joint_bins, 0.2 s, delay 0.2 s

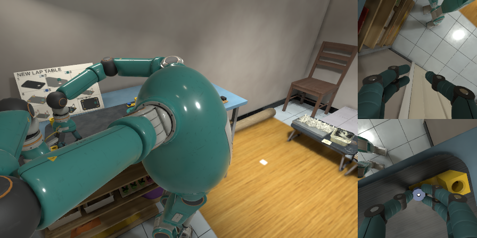R joints 100 29 -84 83 90 -75 56, 487 32 887, 5 6 -100, 94 32 7, 13, tips 0 -15 144, 12 15 146, -12 15 146. L joints 77 104 -53 136 -72 85 -146, 307 316 1016, 0 -1 -100, -94 34 -1, 27, tips 0 23 145, 12 -21 147, -12 -21 147. Torso joints 466. Base. Camera -116 626 1466, 13 -83 -54, -99 -15 -1

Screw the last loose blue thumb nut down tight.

127 127 129 128 127 126 175 0 128 132 126 128 124 127 128 124 126 128 128 128 128 128 128 128 55 128 128 128 128 128 128 128 128 128 128 128 128 128
